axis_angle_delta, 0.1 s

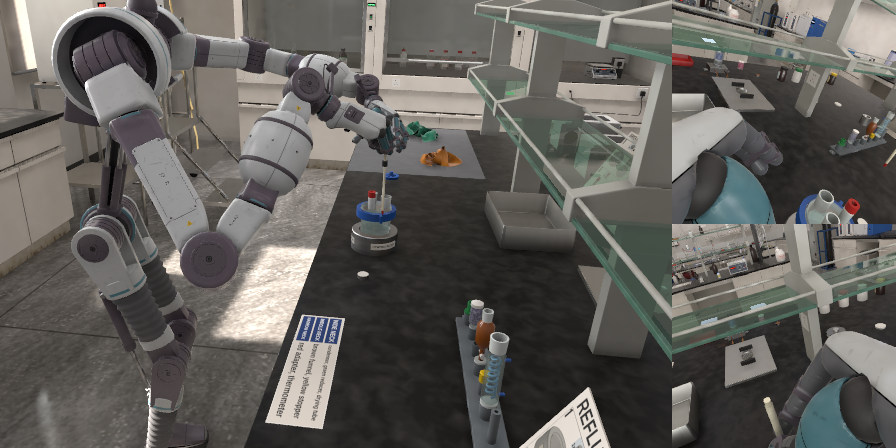R 641 -183 1165, 50 46 -73, 68 -73 1, 0, tips 21 47 153, 25 68 155, 9 55 78. L 701 209 1085, -40 -65 -65, -85 53 -1, 119, tips 21 14 152, 30 -130 154, 6 -130 154. Base. Camera 364 -1474 1512, 11 92 -39, 99 -11 3

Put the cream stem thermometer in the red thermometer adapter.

right position: 0.4 6.2 1.0; rotation: -0.72 0.49 0.50 0.3; gripper: 0.0; thumb: 0.1 0.8 -0.3; index: 0.1 -0.9 -0.3; middle: 0.0 -0.1 0.0
left position: 0.0 0.0 0.0; rotation: -0.10 -0.77 0.63 0.1; thumb: 0.0 0.0 0.0; index: 0.0 0.0 0.0; middle: 0.0 0.0 0.0
base: 0.0 0.0 0.0
